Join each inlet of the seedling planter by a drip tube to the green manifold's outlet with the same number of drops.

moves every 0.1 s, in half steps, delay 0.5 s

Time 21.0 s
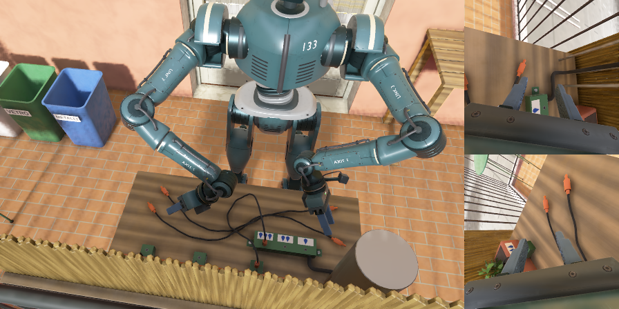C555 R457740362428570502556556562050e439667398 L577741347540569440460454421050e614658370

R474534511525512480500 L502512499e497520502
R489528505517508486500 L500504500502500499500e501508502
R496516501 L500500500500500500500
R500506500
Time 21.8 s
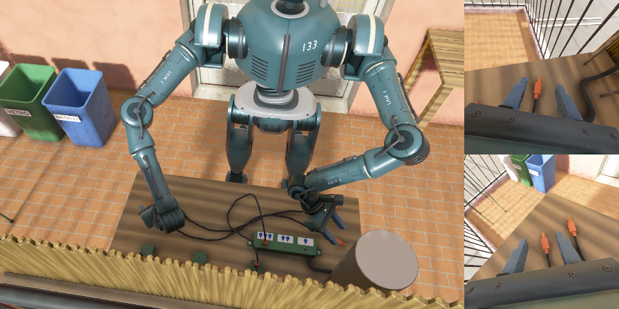C555 R435750372451567557576501565050e438674401 L585750346562567459446500416050e608665370

R493544507503498500500 L511544495e510544510
R496540505504496502500 L508540497e504538509
R498530504 L504530499e499524506
R498520501 L500518500e497512502
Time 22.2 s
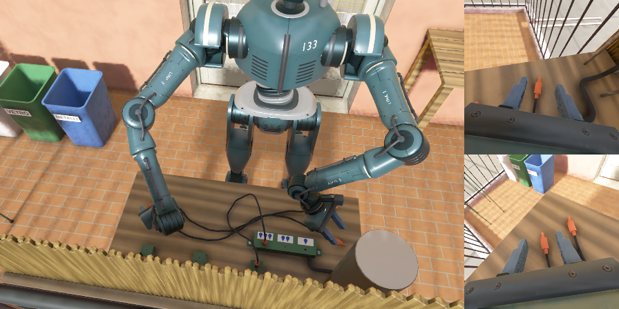C555 R435751372452567557576500565050e439674401 L585750346562567459445500416050e608665370

L500508500e496506501
hold
hold
R500502500500500500474 L500500500500500500474
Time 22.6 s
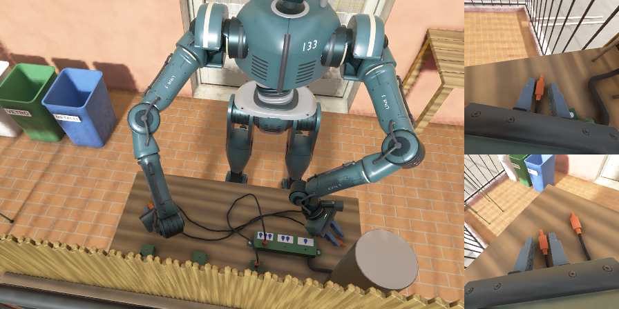C555 R434759373451565557576500566026e442679400 L587759345562567460446500416026e609672372

hold
hold
hold
hold
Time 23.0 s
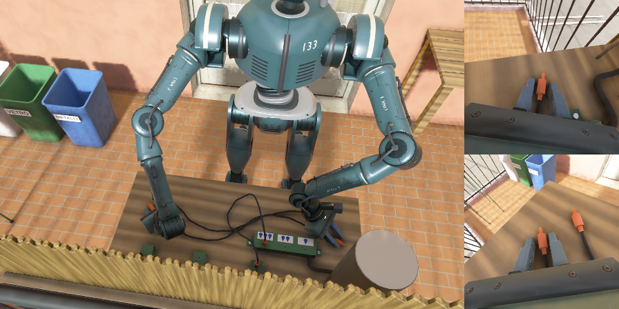C555 R434761373450565557575500566026e443681400 L587761345562567459445500416026e608674372

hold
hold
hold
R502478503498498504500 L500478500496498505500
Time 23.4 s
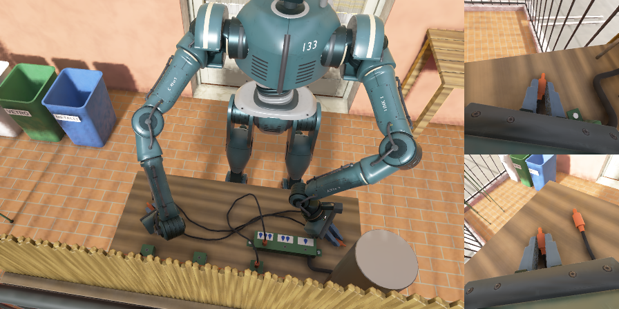C555 R433761373450565557575500566013e443681400 L587761345562567459445500416014e608674372

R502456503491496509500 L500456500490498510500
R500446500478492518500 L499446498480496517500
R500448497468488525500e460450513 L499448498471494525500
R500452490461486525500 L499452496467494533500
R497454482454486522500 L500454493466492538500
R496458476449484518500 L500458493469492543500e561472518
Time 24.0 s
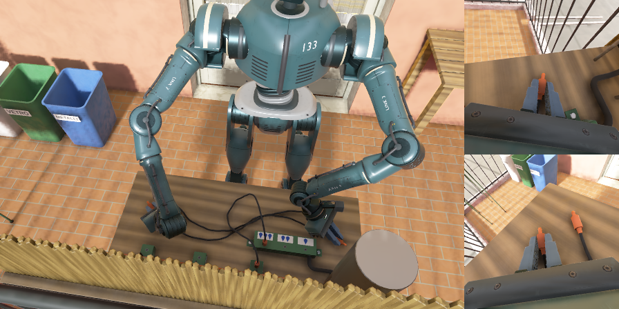C555 R434758373448565555574503567013e442680400 L587758345561567458446497416013e610673372

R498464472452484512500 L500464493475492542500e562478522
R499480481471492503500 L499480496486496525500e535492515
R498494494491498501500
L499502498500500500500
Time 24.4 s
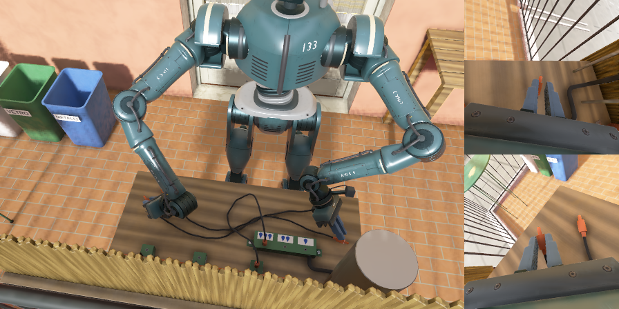C555 R434747372433567532565533569014e433670404 L587747344548568445453468418008e620666373

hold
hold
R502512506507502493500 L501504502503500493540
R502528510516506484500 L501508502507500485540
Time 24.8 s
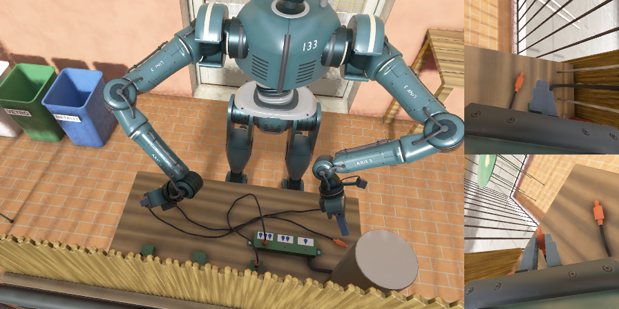C555 R433741367427568507557555561013e427664408 L587741343534569436467445423000e631662377

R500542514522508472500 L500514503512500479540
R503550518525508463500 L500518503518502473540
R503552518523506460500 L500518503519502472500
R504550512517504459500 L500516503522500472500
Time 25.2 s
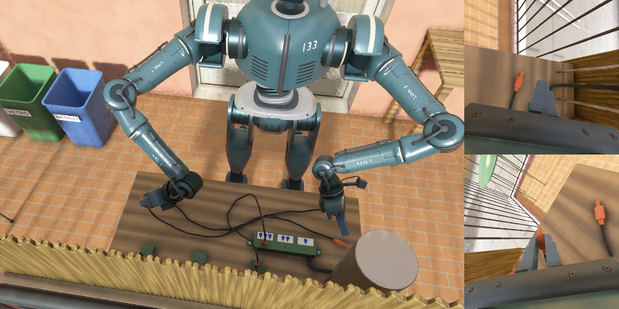C555 R433741367427568508557555562013e427664408 L587741343535569437467446423000e631662377

R503544508509504460500 L500516503523500474500
R501538504502502464500 L500518503526500477500
R501528504499502474500 L501518504525500480500
R501516502499500484513 L500514503522500482500
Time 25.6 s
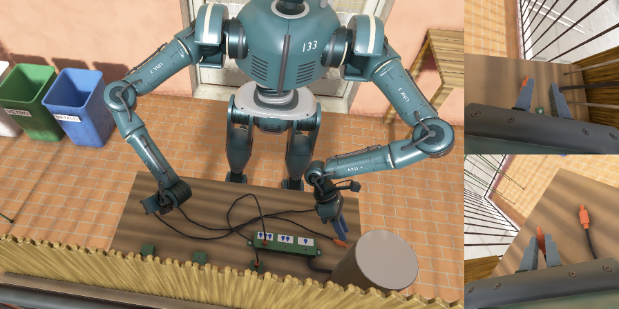C555 R434751371444579524570529566013e426667409 L587744344546569444458461418032e624663374

R502506499500500493500 L500510500518500487500
L501508502511500492500
R500500500500500500500 L501504502505500497500
L500502500502500499500
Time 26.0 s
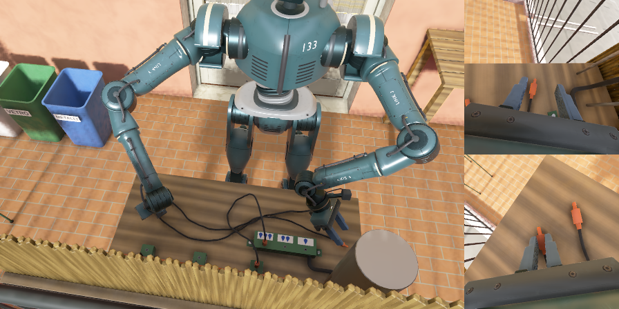C555 R434760372468590531575504566013e424671414 L587748344559568457453485413050e616666372

hold
hold
R498502501516500513500 L506518498500500500476
R497502502533500526500 L509536496
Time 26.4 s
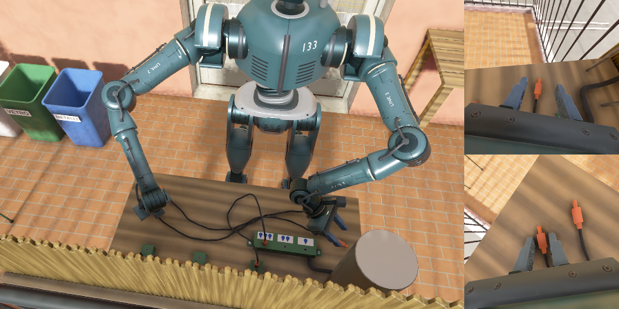C555 R434762372473591531576500565026e423671415 L587750345565567464453499412050e611668371

R500502500539500531500 L508544494e487520502
R500500500536500531500 L505542497
R500502500528498522500 L502530499
R500502500518498515474 L500518500499500498474
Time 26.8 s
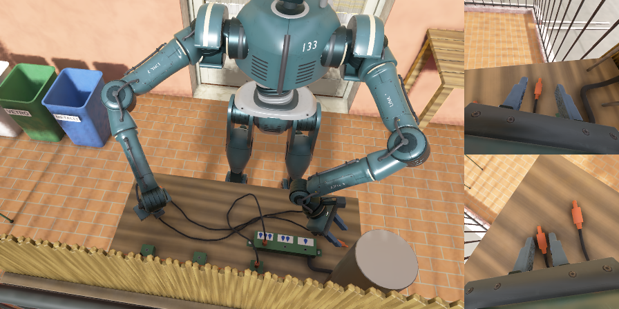C555 R434762373472591532576500565026e423671415 L587751345565567465453500412050e611668371

L500508500
R500504500503500500500
hold
hold
